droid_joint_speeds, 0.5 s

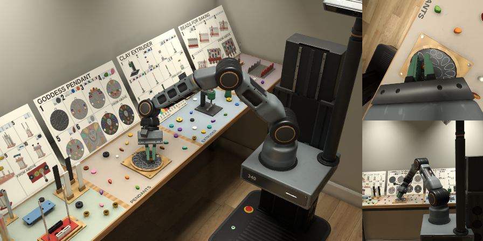R joints 57 39 86 39 66 64, 429 -366 829, 44 37 -82, 65 -76 0, 11. Torso joints 359. Base. Camera 1399 518 1879, -66 -50 -56, -60 80 0

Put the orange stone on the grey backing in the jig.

[0.00, 0.03, 0.01, 0.01, -0.03, -0.03, 0.91, 0.000, 0.000, 0.000, 0.000]
